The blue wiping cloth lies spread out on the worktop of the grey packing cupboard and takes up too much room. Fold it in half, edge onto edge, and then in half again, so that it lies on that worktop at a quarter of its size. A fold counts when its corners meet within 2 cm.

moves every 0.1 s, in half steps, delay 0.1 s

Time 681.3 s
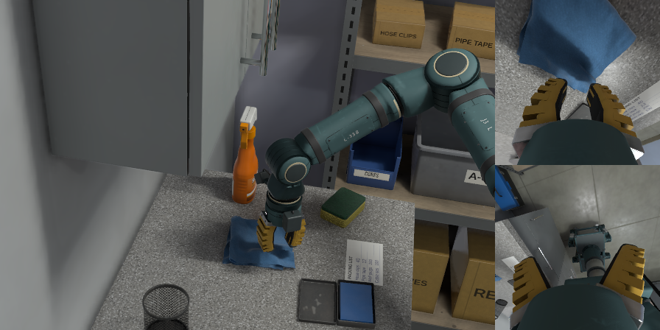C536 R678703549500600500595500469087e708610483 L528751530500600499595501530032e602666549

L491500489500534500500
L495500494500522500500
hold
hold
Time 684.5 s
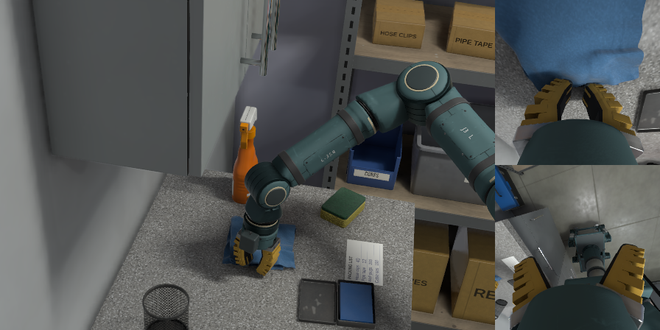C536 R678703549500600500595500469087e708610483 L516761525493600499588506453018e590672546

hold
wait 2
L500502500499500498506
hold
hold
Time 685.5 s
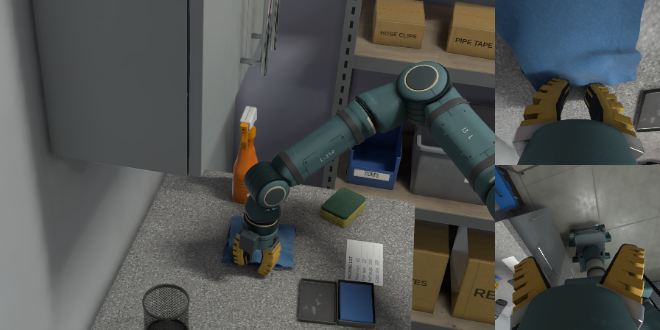C536 R678703549500600500595500469087e708610483 L516761525494600498588505453025e590672546

hold
hold
hold
hold
hold
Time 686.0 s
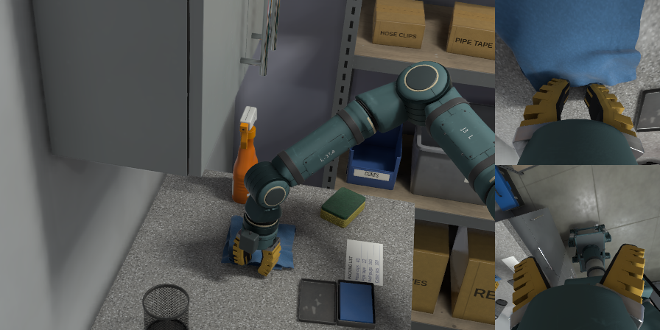C536 R678703549500600500595500469087e708610483 L516761525494600498588505453025e590672546

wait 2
L501504502501500502500
hold
L501502502501500502504
hold
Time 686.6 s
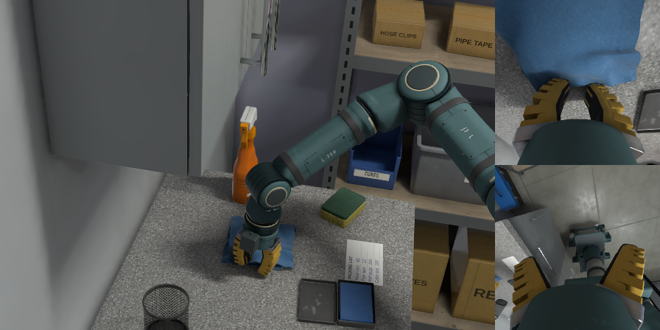C536 R678703549500600500595500469087e708610483 L516761525493600499588506453025e590672546

hold
L500502500499500498500
hold
hold
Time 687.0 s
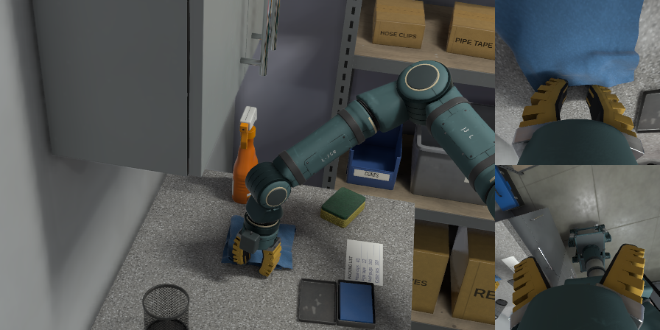C536 R678703549500600500595500469087e708610483 L516761525493600499588506453031e590671546

hold
hold
L500504500500500500507
hold
hold
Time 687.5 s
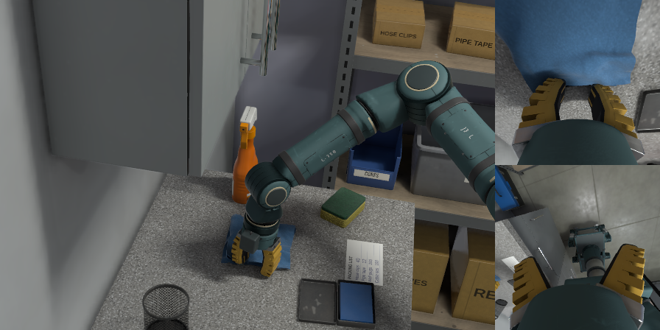C536 R678703549500600500595500469087e708610483 L516761525493600499588506453039e590672546

hold
hold
L500502500499500498500
hold
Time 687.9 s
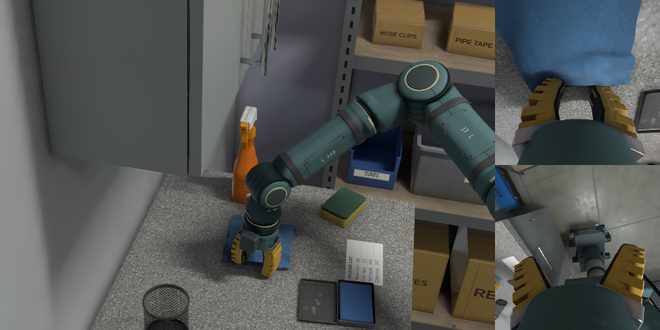C536 R678703549500600500595500469087e708610483 L516761525493600499588506453039e590672546

hold
L500500500
L500496500
L498492501
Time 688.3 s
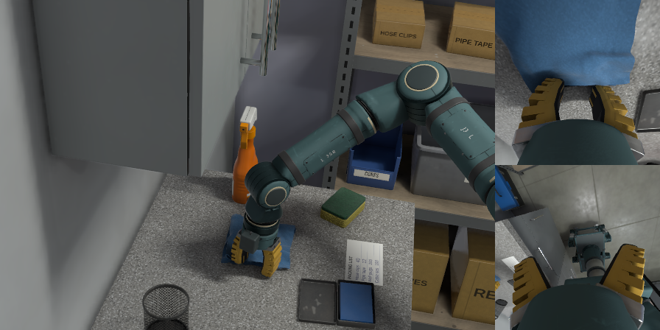C536 R678703549500600500595500469087e708610483 L516761525493600499588505453040e590672546

L498486501
L500478500
L500472503499498498500
L493468511499494496500
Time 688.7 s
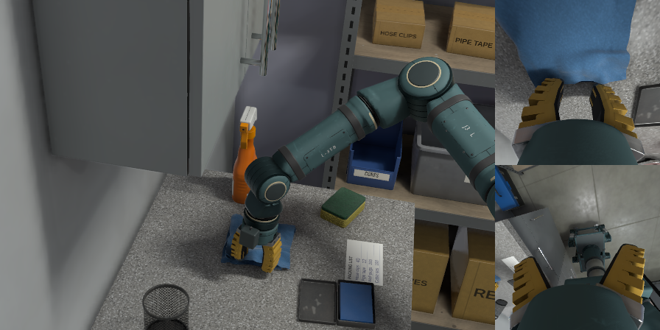C536 R678703549500600500595500469087e708610483 L516757525493600498588505453041e591669546

L483466521502490493500e491492495
L475472527504488492500e485500494
L475482530503490490500
L484492518501494494500
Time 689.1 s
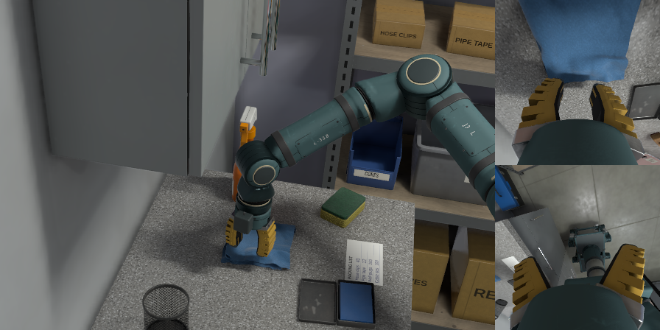C536 R678703549500600500595500469087e708610483 L512751530498600499591501459041e589668545

hold
hold
L501500502
L498500501500498500473
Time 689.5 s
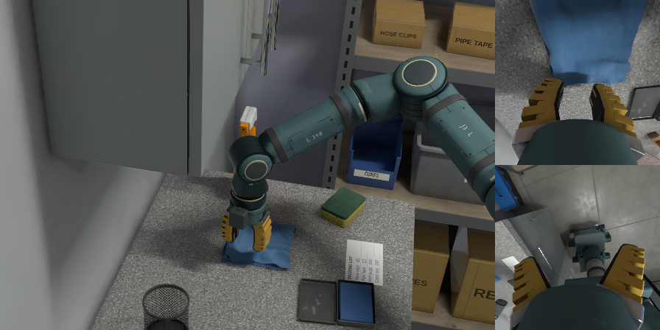C536 R678703549500600500595500469087e708610483 L511751531500600499592500461041e587668544

L482500504500488500500
L467500503500476500500
L457502501500470500500
L456504499500470500500
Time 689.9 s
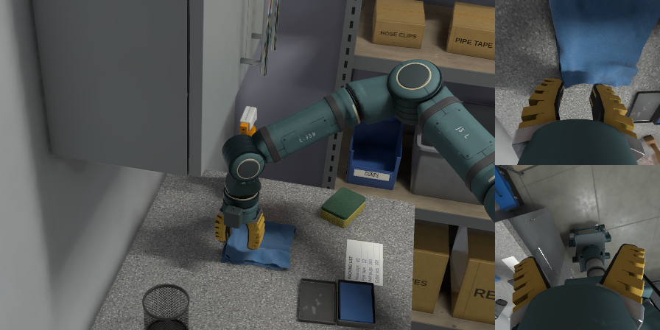C536 R678703549500600500595500469087e708610483 L506751532500600499596500471038e585670544

L458508498500472500500e467528488
L463512496501474502500e471528490
L479520496501484502500
L492522499
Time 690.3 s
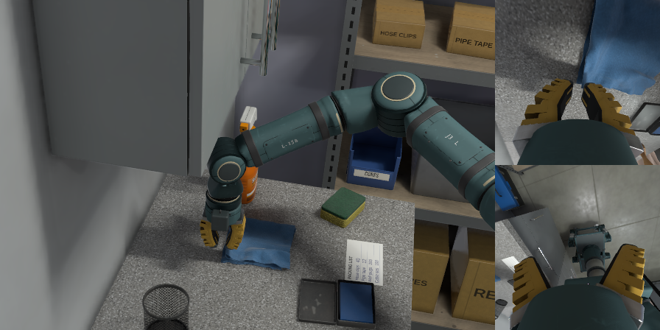C536 R678703549500600500595500469087e708610483 L498753531500600499600500491016e578675541

L500522500
L498518501500500500500
L496518501
L494516502
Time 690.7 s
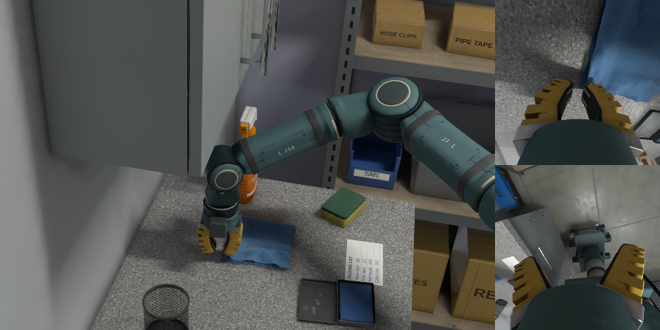C536 R678703549500600500595500469087e708610483 L498757531500600499600500491016e576678541

L494512499
L496510501
L497512500
L497512500
